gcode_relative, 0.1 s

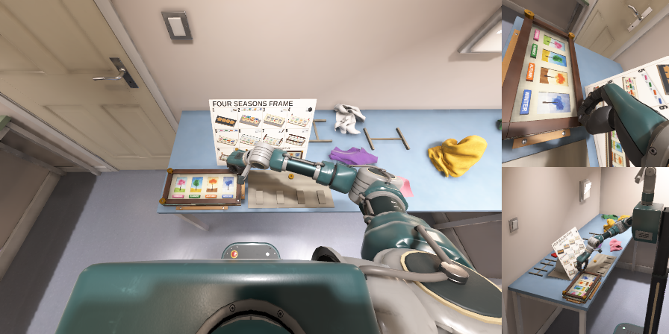R 450 61 833, 0 1 -100, 53 85 1, 0, tips 23 47 119, 22 58 124, 6 61 124, -10 42 56, -22 41 51. Base. Head 0 62. Camera 118 -1 1496, 47 0 -88, 0 -100 0

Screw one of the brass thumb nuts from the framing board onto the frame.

G91 G1 X0.9 Y0.8 Z0.2 A0.0 B-0.4 C-11.5 S0.0
M100 (thumb) -0.5 -3.3 1.9
M100 (index) 0.0 2.4 1.7
M100 (middle) 0.3 0.8 0.9
